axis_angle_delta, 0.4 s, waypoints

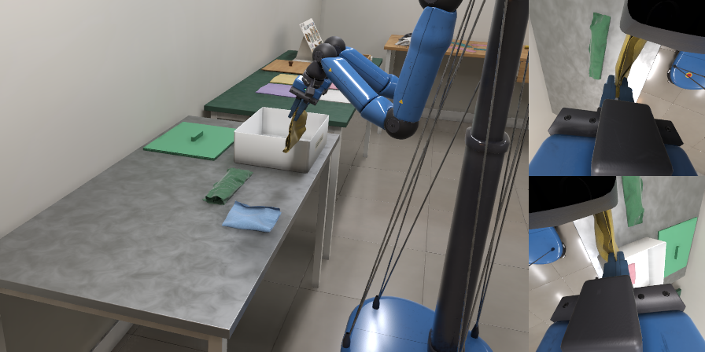R 480 -58 1087, 39 8 -92, 92 -3 39, 3. L 480 56 1086, 39 -9 -92, -92 -4 -39, 10. Base. Camera 59 1804 1612, 26 -89 -38, -95 -30 4

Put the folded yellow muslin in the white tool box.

right position: 0.2 -0.3 -0.1; rotation: 0.93 0.36 0.01 0.3; gripper: 0.0
left position: 0.1 -0.3 0.0; rotation: 0.89 0.44 0.05 0.3; gripper: 0.5
base: 4.2 -8.9 -0.2
